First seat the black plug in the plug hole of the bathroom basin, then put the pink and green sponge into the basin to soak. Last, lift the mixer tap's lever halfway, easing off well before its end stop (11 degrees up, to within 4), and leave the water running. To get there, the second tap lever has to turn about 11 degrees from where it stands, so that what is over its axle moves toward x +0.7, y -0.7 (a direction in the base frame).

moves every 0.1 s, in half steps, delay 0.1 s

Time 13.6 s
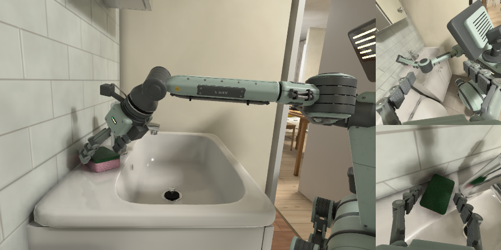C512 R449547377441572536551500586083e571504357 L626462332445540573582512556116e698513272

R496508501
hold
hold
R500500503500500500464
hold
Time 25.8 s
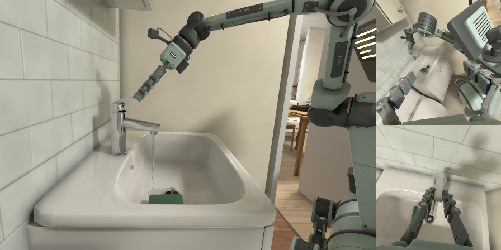C512 R468510404438578495492500600022e586451381 L626462332445540573582512556116e698513272

hold
R500498500500500503526
hold
hold
R500500500
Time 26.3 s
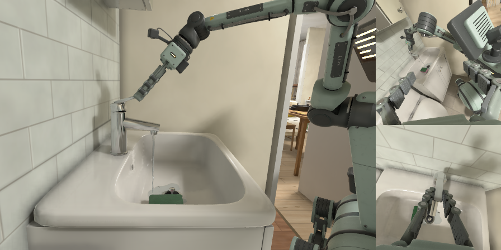C512 R468510404437578495492500600024e586451381 L626462332445540573582512556116e698513272

hold
hold
hold
R506494500
R511486500500500500505
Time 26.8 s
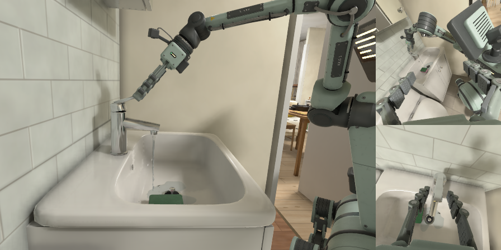C512 R468510404437577495492500600048e586451381 L626462332445540573582512556116e698513272

R518476502
R527466502500500500519
R534458504
R538454505500500500529
R535458502
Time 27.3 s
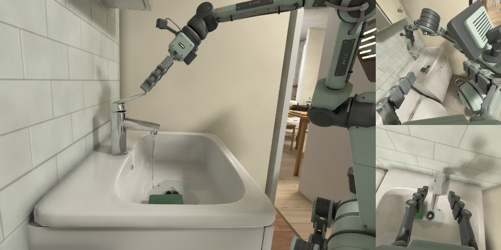C512 R474502404437577495492500600061e593448380 L626462332445540573582512556116e698513272

R528464501501500499511e530488505
R520476501e520492506
R511484500e511496503
R506494500e503500500
hold
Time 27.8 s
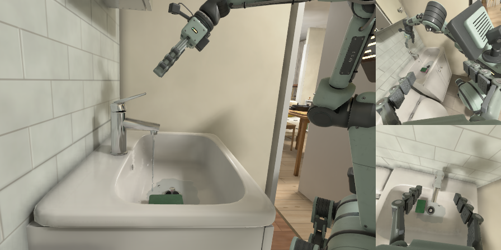C512 R481493405437577496492499600084e600446381 L626462332445540573582512556116e698513272

hold
hold
hold
hold
hold
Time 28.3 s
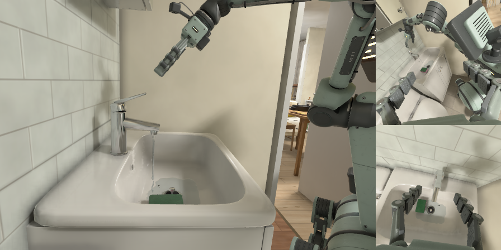C512 R481493405437578495492500600084e600446381 L626462332445540573582512556116e698513272

hold
hold
hold
hold
hold
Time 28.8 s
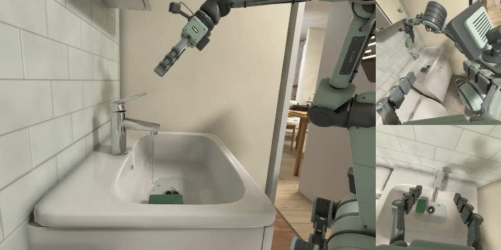C512 R481493405437578495492500600084e600446381 L626462332445540573582512556116e698513272

hold
hold
hold
hold
hold
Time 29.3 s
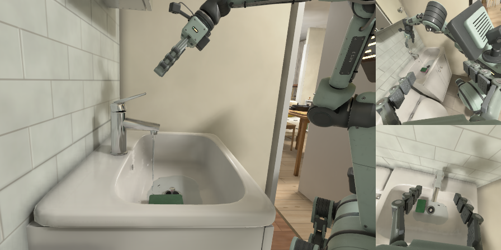C512 R481493405437578495492500600084e600446381 L626462332445540573582512556116e698513272

hold
hold
hold
hold
hold
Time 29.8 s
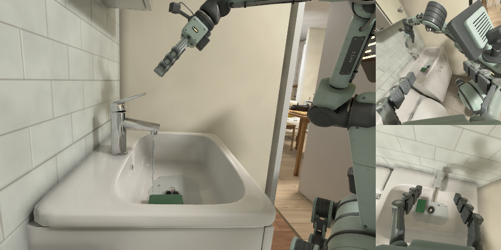C512 R481493405437578495492500600084e600446381 L626462332445540573582512556116e698513272

hold
hold
hold
hold
hold
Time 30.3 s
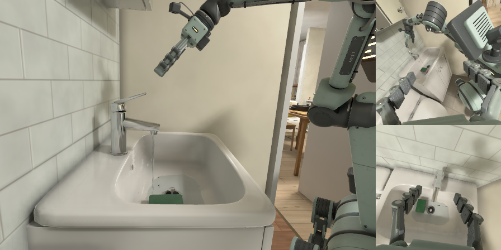C512 R481493405437578495492500600084e600446381 L626462332445540573582512556116e698513272

hold
hold
hold
hold
hold
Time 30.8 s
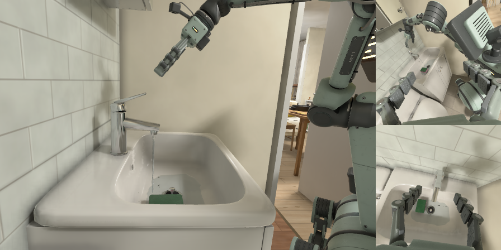C512 R481493405437578495492500600084e600446381 L626462332445540573582512556116e698513272

hold
hold
hold
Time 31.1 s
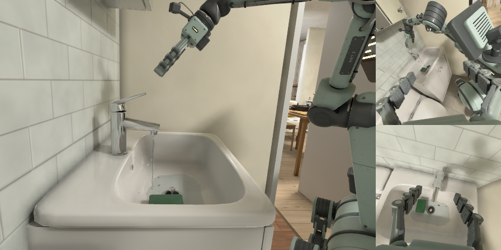C512 R481493405437578495492500600084e600446381 L626462332445540573582512556116e698513272

hold
hold
hold
hold
hold
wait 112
done
